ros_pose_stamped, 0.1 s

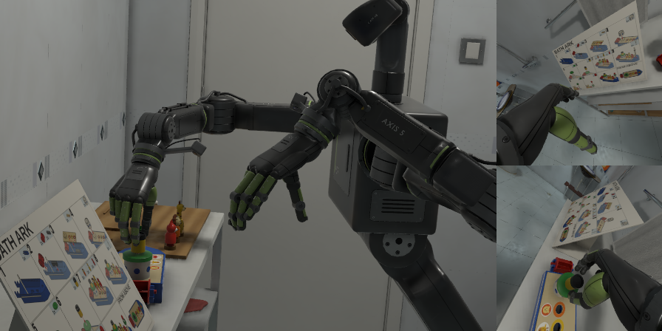R 510 64 129, 0 0 -100, 38 93 0, 43, tips 15 18 124, 24 76 126, 7 76 125, -10 39 65, -22 39 59. L 296 402 267, -1 0 -100, -94 -35 0, 96, tips 15 12 123, 21 -106 124, 4 -106 125, -13 -107 122, -28 -104 102. Base. Camera 456 1646 613, -10 -97 -21, -99 8 6
right_pose: {position: {x: 0.5102, y: 0.0638, z: 0.1289}, orientation: {x: -0.193, y: -0.981, z: -0.001, w: 0.001}}
right_gripper: {position: 0.0426}
right_thumb: {thumb_x: 0.0150, thumb_y: 0.0181, thumb_z: 0.1244}
right_index: {index_x: 0.0236, index_y: 0.0755, index_z: 0.1255}
right_middle: {middle_x: 0.0065, middle_y: 0.0759, middle_z: 0.1251}
right_ring: {ring_x: -0.0099, ring_y: 0.0393, ring_z: 0.0647}
right_little: {little_x: -0.0217, little_y: 0.0394, little_z: 0.0585}
left_pose: {position: {x: 0.2962, y: 0.4018, z: 0.2675}, orientation: {x: 0.820, y: -0.572, z: -0.003, w: 0.000}}
left_gripper: {position: 0.0960}
left_thumb: {thumb_x: 0.0150, thumb_y: 0.0120, thumb_z: 0.1231}
left_index: {index_x: 0.0211, index_y: -0.1056, index_z: 0.1242}
left_middle: {middle_x: 0.0040, middle_y: -0.1062, middle_z: 0.1253}
left_ring: {ring_x: -0.0125, ring_y: -0.1069, ring_z: 0.1215}
left_little: {little_x: -0.0281, little_y: -0.1044, little_z: 0.1022}
base: {forward: 0.0000, left: 0.0000, turn_left: 0.000}

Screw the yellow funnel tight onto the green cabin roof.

right_pose: {position: {x: 0.5098, y: 0.0632, z: 0.1287}, orientation: {x: -0.016, y: -1.000, z: -0.004, w: -0.003}}
right_gripper: {position: 0.0429}
right_thumb: {thumb_x: 0.0151, thumb_y: 0.0182, thumb_z: 0.1244}
right_index: {index_x: 0.0236, index_y: 0.0755, index_z: 0.1256}
right_middle: {middle_x: 0.0065, middle_y: 0.0757, middle_z: 0.1251}
right_ring: {ring_x: -0.0099, ring_y: 0.0402, ring_z: 0.0653}
right_little: {little_x: -0.0207, little_y: 0.0395, little_z: 0.0595}
left_pose: {position: {x: 0.2963, y: 0.4016, z: 0.2675}, orientation: {x: 0.820, y: -0.572, z: -0.003, w: 0.000}}
base: {forward: 0.0000, left: -0.0001, turn_left: 0.000}
